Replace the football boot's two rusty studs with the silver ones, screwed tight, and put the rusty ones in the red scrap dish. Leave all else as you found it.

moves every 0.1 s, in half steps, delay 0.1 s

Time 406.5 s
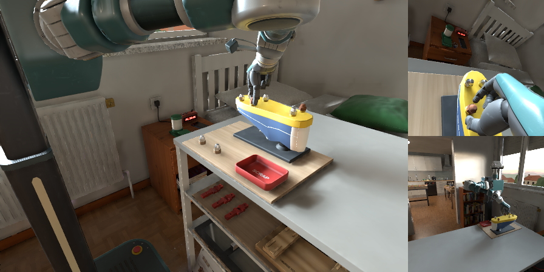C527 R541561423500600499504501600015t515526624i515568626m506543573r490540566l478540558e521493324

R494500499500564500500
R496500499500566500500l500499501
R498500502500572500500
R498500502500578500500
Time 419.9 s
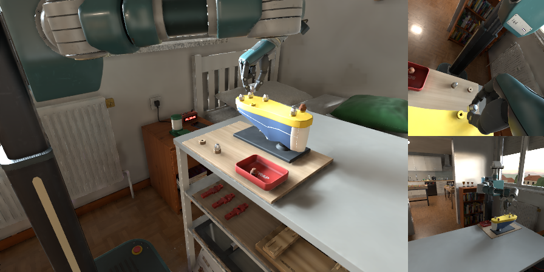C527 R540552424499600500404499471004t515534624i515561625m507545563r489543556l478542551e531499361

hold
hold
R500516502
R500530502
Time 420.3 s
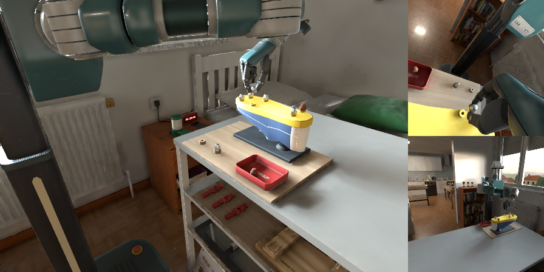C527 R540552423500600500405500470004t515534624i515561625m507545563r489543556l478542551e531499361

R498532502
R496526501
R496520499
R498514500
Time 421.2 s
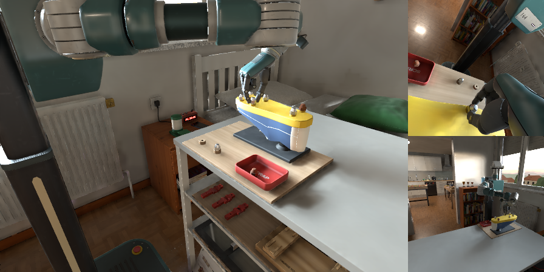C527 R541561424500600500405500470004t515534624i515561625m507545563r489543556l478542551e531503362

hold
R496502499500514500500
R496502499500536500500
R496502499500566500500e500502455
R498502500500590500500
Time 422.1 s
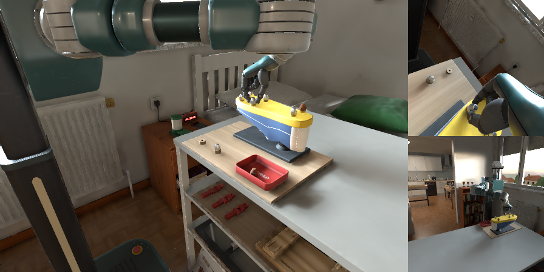C527 R541561424500600499419501559004t515534624i515561625m507545563r489543556l478542551e529503343

R498502500502600500500
R498502500502598500500e469488434
R496500499500590500500
R496500499500580500500
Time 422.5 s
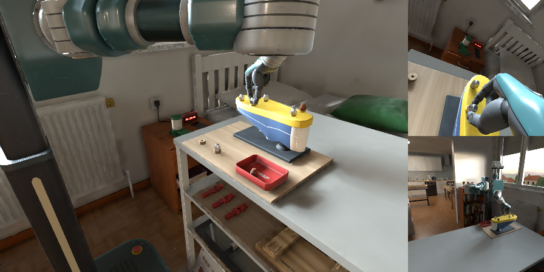C527 R541561423500600499480501598004t515534624i515561625m507545563r489543556l478542551e523502326

R496502499502574500500
R496502499500572500500
R494502499500572500500
R494502499498574500500
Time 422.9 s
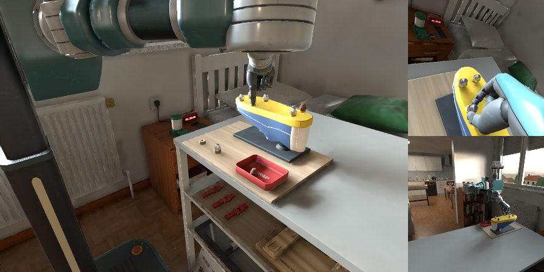C527 R541561423500600500535501594004t515534624i515561625m507545563r489543556l478542551e520500320

R496502499498580500500
R496502499498588500500
R496502499498596500500
R496504499498600500500e534496583
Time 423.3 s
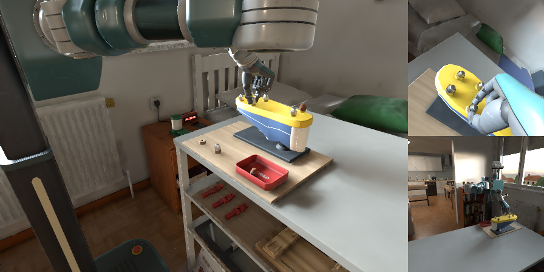C527 R541561423500600500583500555004t515534624i515561625m507545563r489543556l478542551e522500325

R496504499498604500500
R496504499498606500500
R496502499496604499500
R496504499496602501500t502513496i502488496
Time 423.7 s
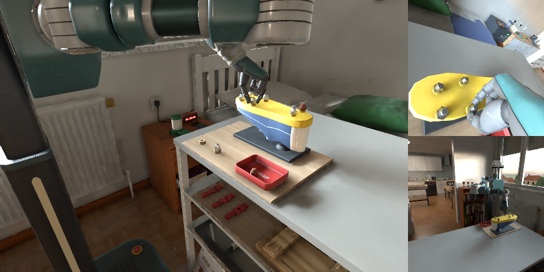C527 R540561423500600502598500481004t515534624i515561625m507545563r489543556l478542551e529501344

R496504499496584501500t501506499i501495499
R496502499496556501500t500499500i500501500
R496502497498516502500i500501500
R496500497498480502500t501499500i500502500
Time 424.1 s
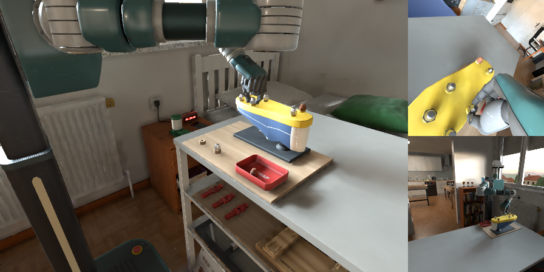C527 R540561424501600500576500435006t514532624i516562625m507545563r489543556l478542551e531505358

R496498497500442500500t501498500i500502500
R498498500500410500500t500496500i500504500
R496498499500396500500i500503500
R496498499500392500500
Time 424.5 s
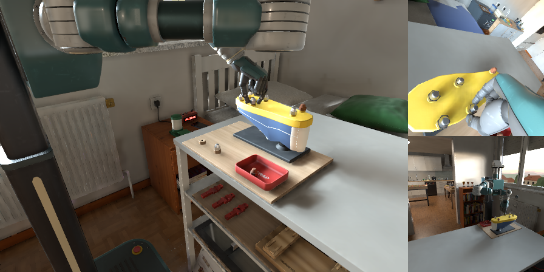C527 R541561423500600500598500479011t515529624i516565625m507545563r489543556l478542551e530504350

R498498502500390500500t500498500m500499504r500498504l501498502
R498496502502390500500i499501500m500499506r500499503l500499503
R498496502502400498500m500500506r500498507l501498505
R498496502504410499500t500499500i499501500m500500503r500500504
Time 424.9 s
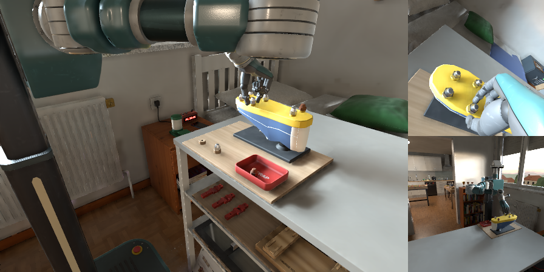C527 R541561423500600499583501556014t515527624i515567625m507544567r490542559l478541553e524503329

R498498502502416500500i500501500m500500502r500500504
R500498502502422500500m500500502r500500502l500500502
R500498502502428500500r500500502
R500496500502430500500m500500502r500500502l500500502
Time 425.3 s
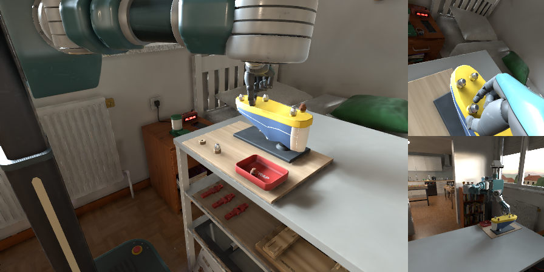C527 R541561423500600499536501593015t515526624i515568625m507544570r490541564l478540557e520503320

R500498500502430500500m500500502
R500498502502430500500m500500502r500499501
R497498504502426500500m500500502l501500501
R498498502500414500500r500499501
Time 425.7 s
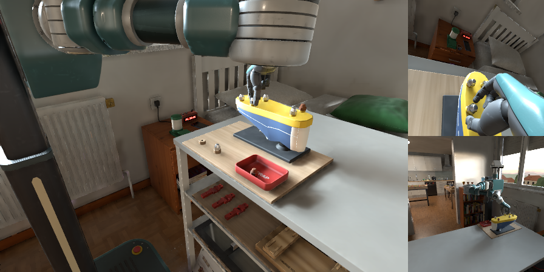C527 R541561423500600499484501599015t514526624i515568625m507544572r490541565l478539559e521504323

R496498501500402498500m499500502
R496500501500394498500
R496500501500392500500m500500501e534466597
R496500501498392500500
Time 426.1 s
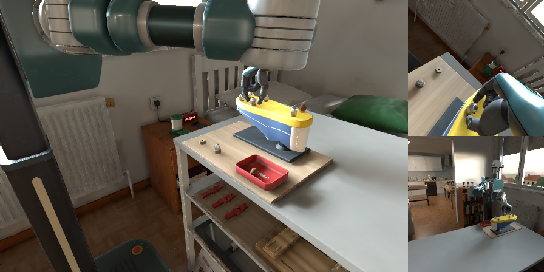C527 R541561424500600500421500562015t514526624i515568625m506544574r490540566l479539560e527507336

R498494500498392498500
R494500499498390500500
R496500499498396498500t501502500i500498500
R498500500498420498500t500508500i500493500
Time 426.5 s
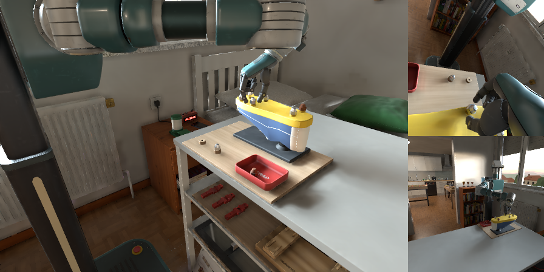C527 R540561424500600501401500485015t515526624i515568625m507544574r490540566l479539560e531503356

R498500498496448497500t500506500
R498500498496474497500t500505499i500495499m500500499r500500499l500500499
Rt500499500i500499500m499500500r501500500l500499500
hold
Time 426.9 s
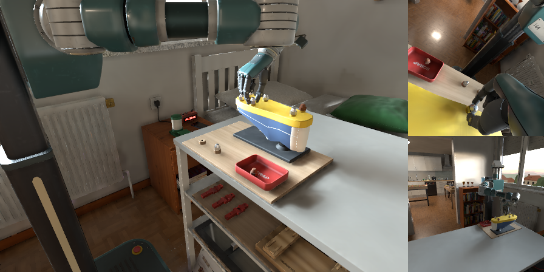C527 R540561424500600500411500454006t515532624i515562625m507544574r490540566l479539559e531503365

Rt501506499i501493499m500500499r500500499l500500499
R496498499500502500500t502513496i502487496m500500497r499500497l501500497
R496498499500504500500t502516495i503484494
R498498500500512500500m500500497r500500497l501501497
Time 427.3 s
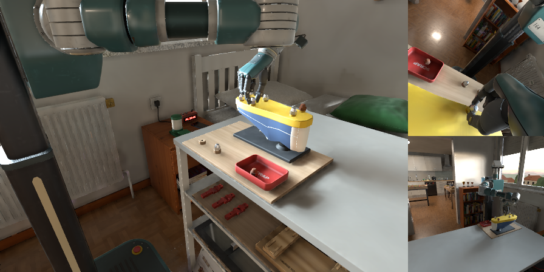C527 R540561424500600500411500455004t515533624i516560625m506544572r490540564l479539558e531503365

R498498502500550500500t501516495i502485495m500500497r500500497
R498498500500590500500t502516495m500500497l500500498e498506441
R498498500500606500500m500500497r500500497l500500498
R498498500500610500500m500500497l500500498
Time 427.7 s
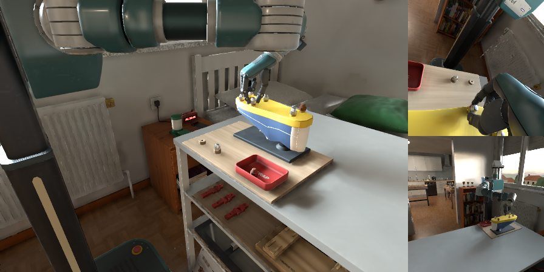C527 R540561424500600499400500499004t514533624i516560625m506544569r490540561l479539555e531504358

R498498500502610500500e482500404
R498498500502610498500m500500497r500501498l500501498
R498498500500610498500
R498496500502608500500m500500497r500501498
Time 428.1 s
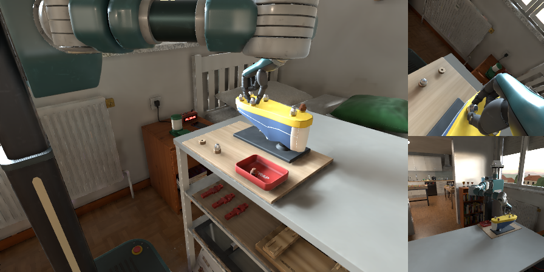C527 R541561423500600499432501573004t514533624i515561625m506544565r490541558l478540552e527504338

R498496500502598500500e472484430
R498496500502586498500m500501498r500501499l500501499
R498498500500580498500
R496498499500576500500
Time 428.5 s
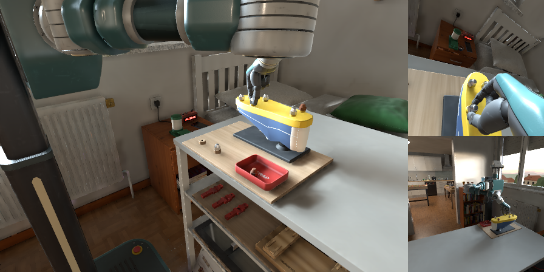C527 R541561423500600499496501600004t515533624i515561625m506545563r490541557l478541551e521502323

R496498499500574500500i503484494r499501499
R496498499500574500500
R496498499500576500500
R496498499498580500500
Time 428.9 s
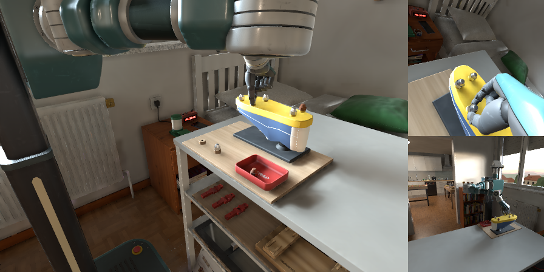C527 R541561423500600500550500587004t514534624i516561625m506545562r490542556l478542551e520501320

R496498499498590500500
R496500499498600500500
R496500499498608500500e537502590
R496498501498612500500
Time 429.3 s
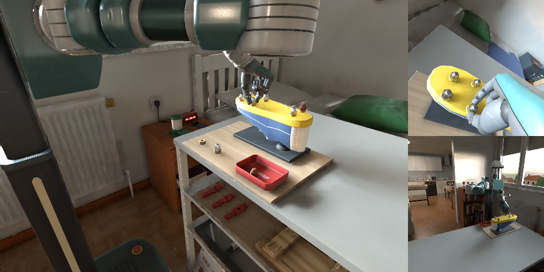C527 R541561423500600501594500535004t515534624i516561625m506545562r490542556l478542551e524502329

R496498499498612500500
R496500499498612502500
R496500499496594501500t502508498i501492498
R496498499496566501500t500501500i500501500
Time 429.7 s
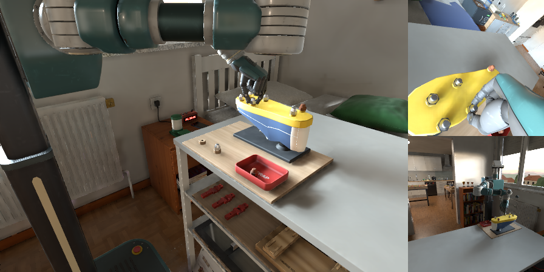C527 R541561423500600501589500455004t514533624i516560625m506545562r490542556l478542551e530505351

Rt500499500
R496500499498492500500i500502500
R496500499500454500500t501498500i500502500
R496500499500418500500i500503500
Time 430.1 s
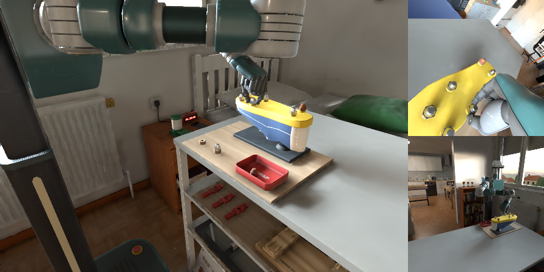C527 R540561423500600500584500445008t514531624i516562625m506545562r490542556l478542551e531507357

R498500500500398500500t500495500i499505500m500499504r500500503l500499503
R498498502500392500500t500496500m500498507r500499504
R496498501500390500500m500498508r501497504l501498506
R496498501502390500500m500498504r500499505
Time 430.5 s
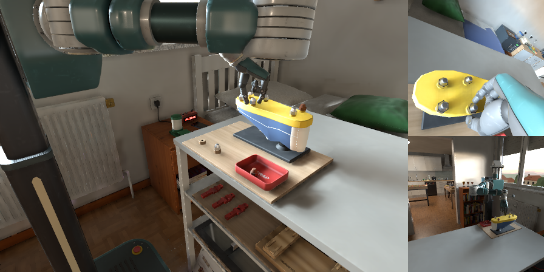C527 R541561423500600499599500517014t515527624i516568625m506543567r490542559l478541554e528505340

R498498502502398500500t500499500m500499503r500500504l500500503
R498498502504408501500m500500502r500500504l500500502
R498498502504416501500r500500502l500500502
R500498502502424498500m500501502r500500502
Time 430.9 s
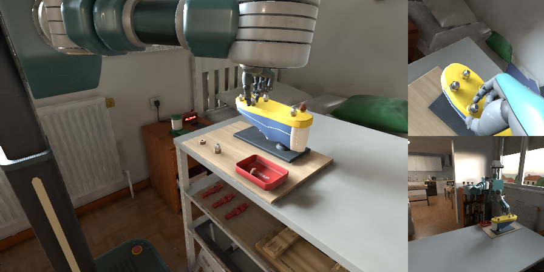C527 R540561423500600499562501579014t515526624i515568625m506542572r490540564l478540558e521504323

R500496502502428498500
R500496502502430500500r500500501
R500498502502430500500m500501501
R498500502502428500500m500501501
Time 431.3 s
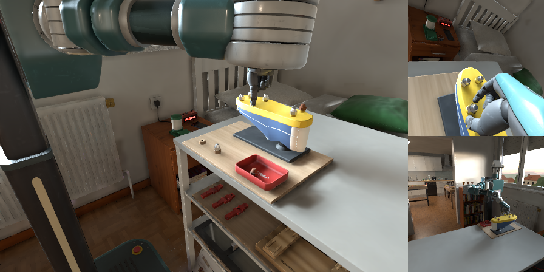C527 R541561423500600499512501599015t515526624i515568625m506543573r490540566l478540559e520504320

R498498502502424500500
R498498502500414500500
R495498503500400500500e534466571
R495500503500394500500
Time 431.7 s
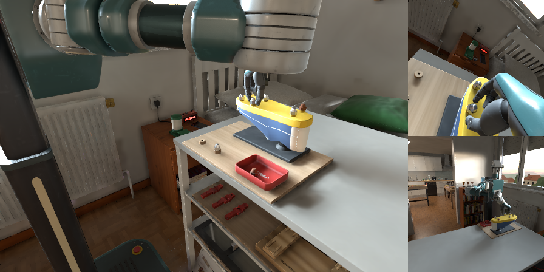C527 R541561423500600500453500588015t515526624i515568625m506543574r490540566l478540559e523507327

R500496502500392498500
R494502499498390500500
R496500499498392500500
R496500499498392498500
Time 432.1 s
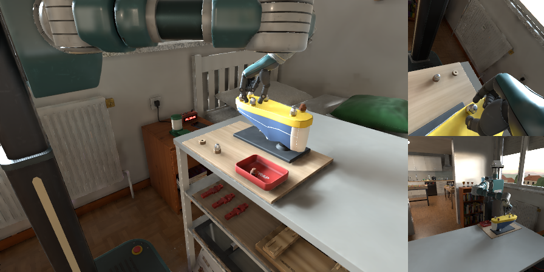C527 R541561424500600500403500526015t515526624i515568625m506543574r490540566l478540559e530503347

R494500499498392498500t501502500i500499500
R496498499498414500500t501507500i500493500
R498500500498444500500t500506500
R498500498498470498500t500506499i500494499l501500500
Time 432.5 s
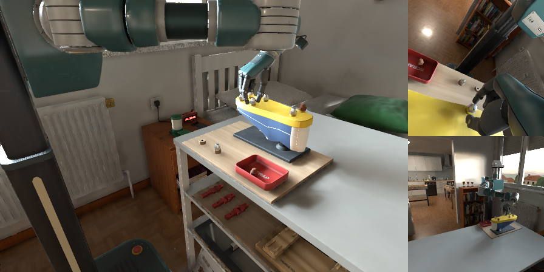C527 R540561424499600501409500459010t515529624i515565626m506543574r490540566l478540559e531505363

Rt500501500i500497500
Rt500502499i500497499
Rt501508498i501491498m500500498r500500498l500500499
R498498500500504500500t502515496i503485495m500500497r500500497l500500497
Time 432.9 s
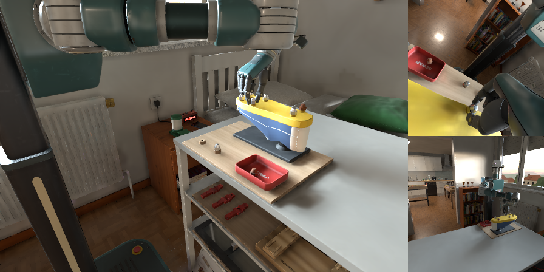C527 R540561424500600500413500451006t515531624i515562625m506544574r490540566l479540559e531505365

R498498500500538500500t502516495i503484494m500500497e502488486
R498498500500582500500t502516495i503483494m500500497r500500497
R498498500500606498500m500500497r500500497l501501498e498500429
R498498500500612500500m500500497l501501498
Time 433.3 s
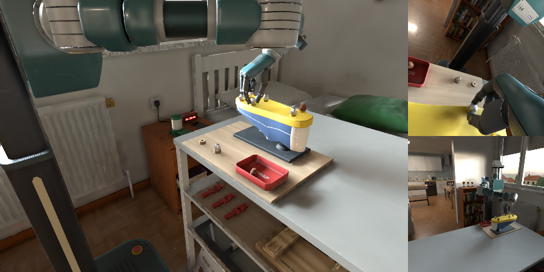C527 R540561424500600500401500489004t515533624i516560625m507544570r490540562l479540556e531503360

R498498500500612500500m500500497r500500497l501501498
R498498500502612500500t503516495m500500497l500500498
R498498500502612500500m500500497r500501497l500500498
R498498500502612500500e467486407
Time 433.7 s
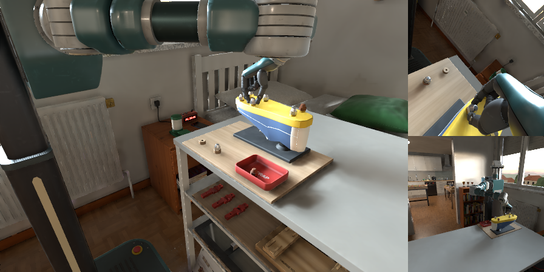C527 R541561424501600499425501566004t514533624i516560625m507544566r490540559l479541553e528504340

R498496500502602500500t504516495m500500497r500501498l500501498
R496496499502588500500
R496498499500582500500
R496498499500578500500m500501499r499501499
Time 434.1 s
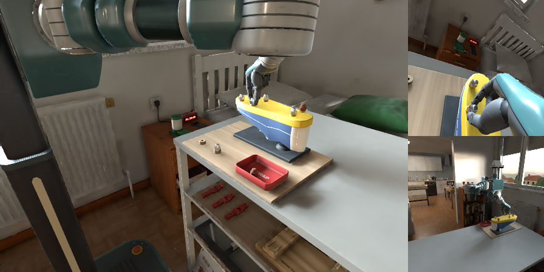C527 R541561423500600499487501599004t515533624i516560625m507544563r490541557l478541551e522502325

R494498499500576498500
R494498499500574498500e494490489
R494498499500576500500
R494498501500578500500
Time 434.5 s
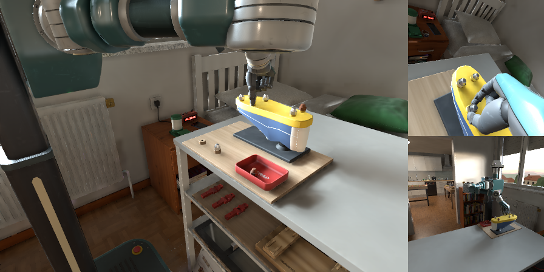C527 R541561423500600499543501591004t515534624i516561626m507545562r490542556l478542551e520500320

R494498501500584500500
R494498501500594500500e527500555
R494500501498602498500
R496500501498608498500
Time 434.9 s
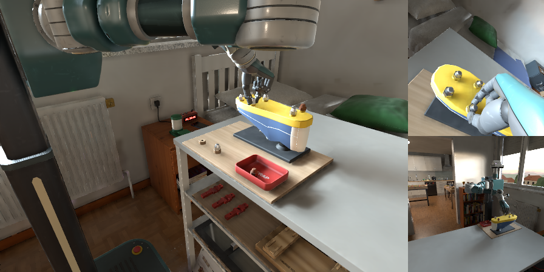C527 R541561423499600500589501545004t515534624i516561626m507545562r490542556l478542551e523500327

R496500501498612500500
R496498501498612500500
R496500501498606500500t503511497i501488496r500501500
R496500501498580500500t501503499i500497499r500501500
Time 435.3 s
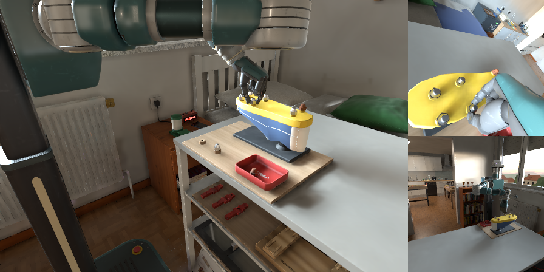C527 R540561423500600501594500466004t515533624i516561625m507545562r490542556l478542551e530503348

R496498499498546500500t500499500i500501500r500499500
R496500499498506500500t500499500i500501500r500499500
R496500499498470500500t500499500i500502500
R498500500500432500500t500498500i500502500
